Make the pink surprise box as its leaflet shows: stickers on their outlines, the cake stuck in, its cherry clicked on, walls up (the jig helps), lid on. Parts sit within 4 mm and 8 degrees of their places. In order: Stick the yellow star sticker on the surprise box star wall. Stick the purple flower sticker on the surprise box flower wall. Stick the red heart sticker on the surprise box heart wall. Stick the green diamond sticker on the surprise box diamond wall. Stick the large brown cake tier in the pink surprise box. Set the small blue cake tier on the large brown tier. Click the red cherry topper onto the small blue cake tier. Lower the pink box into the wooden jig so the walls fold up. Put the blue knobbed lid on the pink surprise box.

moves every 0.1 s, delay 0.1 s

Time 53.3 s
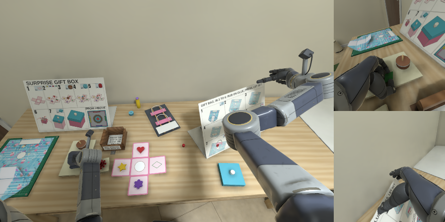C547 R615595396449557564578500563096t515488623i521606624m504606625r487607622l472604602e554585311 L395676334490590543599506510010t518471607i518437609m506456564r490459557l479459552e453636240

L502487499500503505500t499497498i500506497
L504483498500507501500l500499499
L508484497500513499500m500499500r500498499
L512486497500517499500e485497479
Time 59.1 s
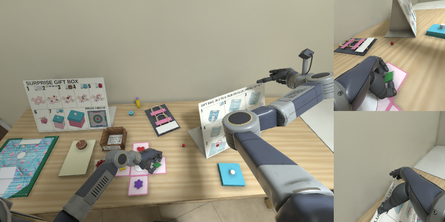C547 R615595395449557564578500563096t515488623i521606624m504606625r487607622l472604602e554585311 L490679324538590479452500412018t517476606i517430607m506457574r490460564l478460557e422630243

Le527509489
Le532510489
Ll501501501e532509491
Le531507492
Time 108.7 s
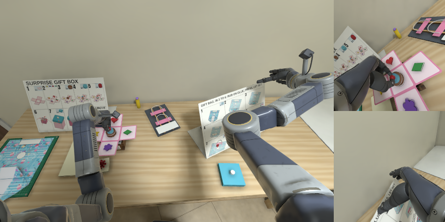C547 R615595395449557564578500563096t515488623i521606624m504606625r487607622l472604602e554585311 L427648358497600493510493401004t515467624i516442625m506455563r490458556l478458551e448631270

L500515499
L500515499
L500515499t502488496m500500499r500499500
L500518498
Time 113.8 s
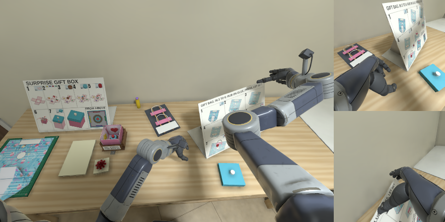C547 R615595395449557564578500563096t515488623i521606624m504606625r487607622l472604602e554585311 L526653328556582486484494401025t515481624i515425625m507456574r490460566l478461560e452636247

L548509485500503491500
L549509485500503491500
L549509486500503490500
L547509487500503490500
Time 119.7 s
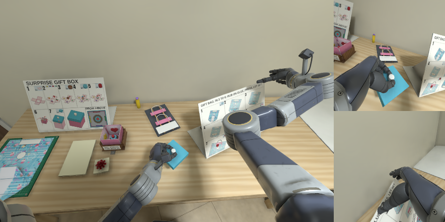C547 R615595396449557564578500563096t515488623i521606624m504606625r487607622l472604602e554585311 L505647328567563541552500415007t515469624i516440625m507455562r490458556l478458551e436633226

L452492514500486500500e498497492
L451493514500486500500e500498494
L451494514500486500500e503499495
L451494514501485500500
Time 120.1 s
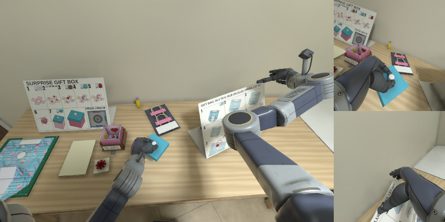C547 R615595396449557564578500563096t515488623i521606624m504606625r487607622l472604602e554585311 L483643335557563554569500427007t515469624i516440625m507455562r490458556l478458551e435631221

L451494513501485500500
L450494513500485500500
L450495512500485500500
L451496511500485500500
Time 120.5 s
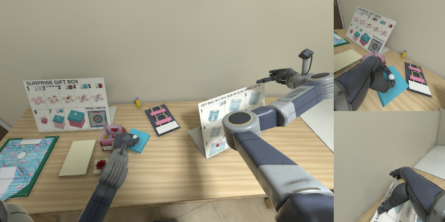C547 R615595396449557564578500563096t515488623i521606624m504606625r487607622l472604602e554585311 L461641341544562565583500444007t515469624i516440625m507455562r490458556l478458551e439632220

L450498510500485500500
L450499509500484500500
L449500507500483500500
L453500505500484500500
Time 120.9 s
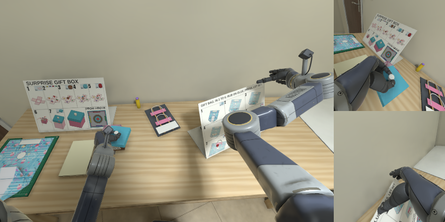C547 R615595396449557564578500563096t515488623i521606624m504606625r487607622l472604602e554585311 L438641346528562573594500465007t515469624i516440625m507455562r490458556l478458551e444633223

L458501502500486500500
L470501500500490500500
L487500499500495500500
L497499499
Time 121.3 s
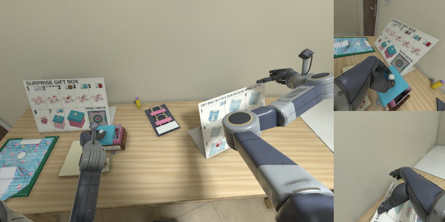C547 R615595395449557564578500563096t515488623i521606624m504606625r487607622l472604602e554585311 L422641347515563577598499482007t515469624i516440625m507455562r490458556l478458551e448635227

hold
hold
L506501509498500502500
L511502520495500504500
L513503524494500504500
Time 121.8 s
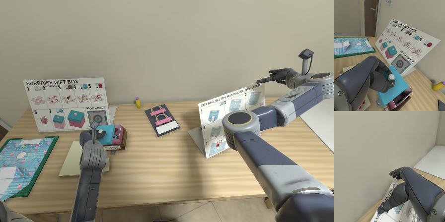C547 R615595396449557564578500563096t515488623i521606624m504606625r487607622l472604602e554585311 L423641348513563576598500482007t515469624i516440625m507455562r490458556l478458551e449635230

L514503523494500504500
L511504517495500503500
L506505510497500502500
L502507504
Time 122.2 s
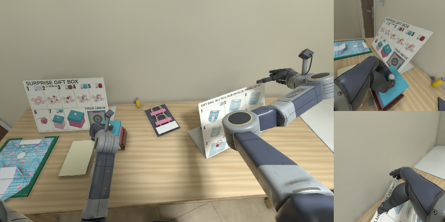C547 R615595395449557564578500563096t515488623i521606624m504606625r487607622l472604602e554585311 L428643358510571570598504482007t515469624i516440625m507455562r490458556l478458551e453636243

L500507500
L498505497500500500500
L497502495
L496501495501500499500
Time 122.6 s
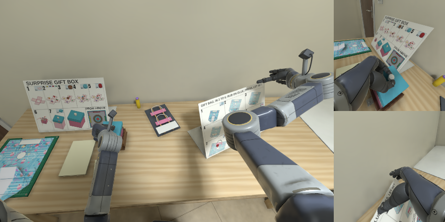C547 R615595395449557564578500563096t515488623i521606624m504606625r487607622l472604602e554585311 L429646359509572569598505482007t515469624i516440625m507455562r490458556l478458551e453636243

L496501495502500498500
L496503496504500496500
L497506497505500495500
L499509498505500496500
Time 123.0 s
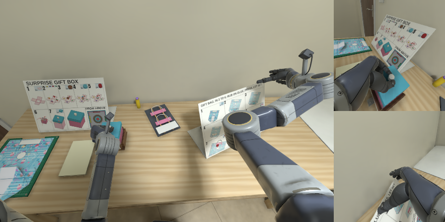C547 R615595395449557564578500563096t515488623i521606624m504606625r487607622l472604602e554585311 L427647357511569572598502482007t516469624i516440625m507455562r490458556l478458551e452636240

L500510499503500498500
L500510499
L500509499
L500506499
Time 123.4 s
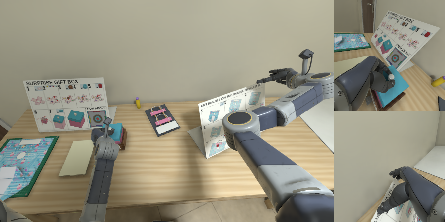C547 R615595395449557564578500563096t515488623i521606624m504606625r487607622l472604602e554585311 L427651357514565575598500482007t516469624i516440625m507455562r490458556l478458551e451636237

hold
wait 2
L500501500
Lt501489497i502510497r500499500
Lt500496499i500503499
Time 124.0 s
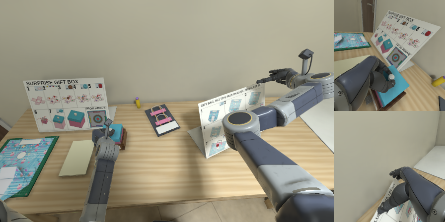C547 R615595396449557564578500563096t515488623i521606624m504606625r487607622l472604602e554585311 L427652358514565575598500482007t516469624i516440625m507455562r490458556l478458551e451636237

Lt500501500i500499500r500501500
Lt500502500i499498500r500501500
Lt500503500i500497500
Lt500504500i500496500
Lt500504500i500494500m500501505r500500503l500502504
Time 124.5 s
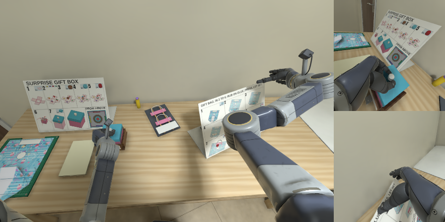C547 R615595395449557564578500563096t515488623i521606624m504606625r487607622l472604602e554585311 L427653357514565575598500482011t516472624i515437625m507455562r490458556l478458551e451636237

Li500494500m499501506r500501503l500501503
Lt499501500i499494500m499500507r500501507l501502506
Li499498500m499500506
Li500501500m500500502r500500503l500500503
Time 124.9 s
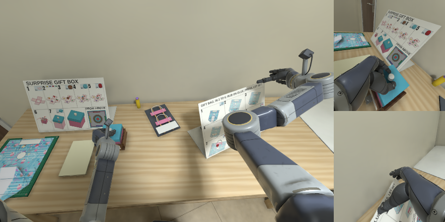C547 R615595395449557564578500563096t515488623i521606624m504606625r487607622l472604602e554585311 L427653357514565575598500482017t516475624i515430625m506456569r490460561l478460556e451636237

Lt500496500i501503500m500501504r500500503l500500503
Lt500492499i501508499m500500501r500500501l501500500
Lm500500498r500499498l501499498
Lt499503500i499499500m500500502r500500502l501500501
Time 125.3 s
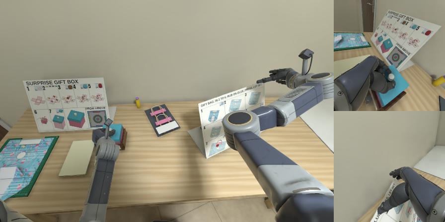C547 R615595395449557564578500563096t515488623i521606624m504606625r487607622l472604602e554585311 L427653357514565575598500482010t515470624i516435625m506456572r490459564l479461558e451636237

Lt500506501m500500502r500500502l500500502
L500498499t500507501i499495501m500500502r500500502l500500502
L500492499t500505501m500500502r500500501l500500501
L500483500t500505500i500496500
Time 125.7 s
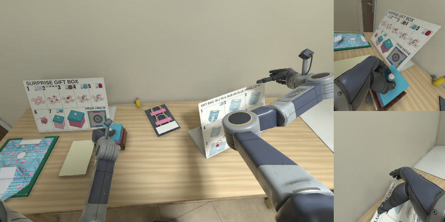C547 R615595395449557564578500563096t515488623i521606624m504606625r487607622l472604602e554585311 L427652357514565575598500482016t515475624i515432625m506456573r490459565l479460559e451636237

L498471503501503499500t500512500i500488500
L497461508503507499500t500519500i500480500
L497456514503509500500t500524500i500475500
L496456519503510500500t500520500i500480500
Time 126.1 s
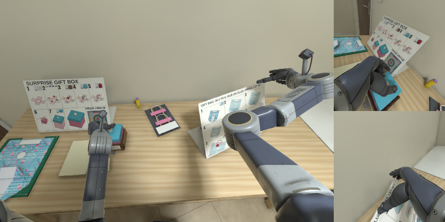C547 R615595395449557564578500563096t515488623i521606624m504606625r487607622l472604602e554585311 L427638360519563575597499476038t515489625i515416626m506457575r490459566l479461560e452636241

L495457523504510499500e513496541
L495460524504511499500
L496466523504511499500
L495474520503510500500
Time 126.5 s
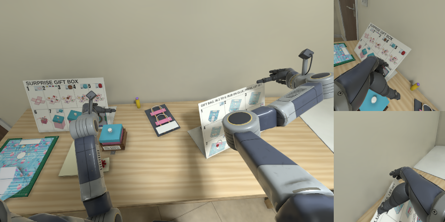C547 R615595395449557564578500563096t515488623i521606624m504606625r487607622l472604602e554585311 L425620370532559574592500461062t515506625i515400626m506457575r490459566l479461560e457635258

L497485511502506500500
L499494503
L500499499
hold
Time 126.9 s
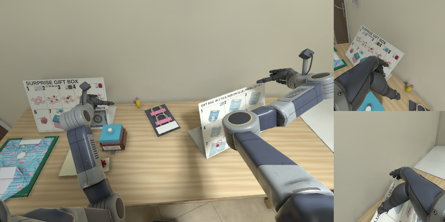C547 R615595395449557564578500563096t515488623i521606624m504606625r487607622l472604602e554585311 L425615375537557573589500454062t515506625i515401626m506457575r490459566l479461560e457632267

hold
hold
hold
L500500499
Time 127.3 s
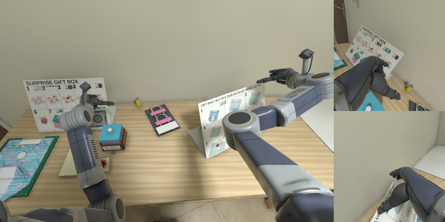C547 R615595395449557564578500563096t515488623i521606624m504606625r487607622l472604602e554585311 L425615375537557573589501454062t515506625i515401626m506457575r490459566l479461560e457632267

hold
L500500499
hold
hold
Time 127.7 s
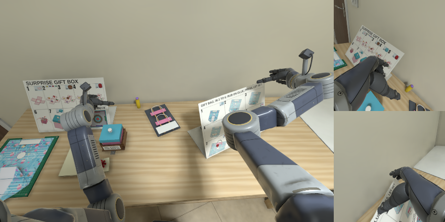C547 R615595395449557564578500563096t515488623i521606624m504606625r487607622l472604602e554585311 L425615375537557573589501454062t515506625i515401626m506457575r490459566l479461560e457632266

done
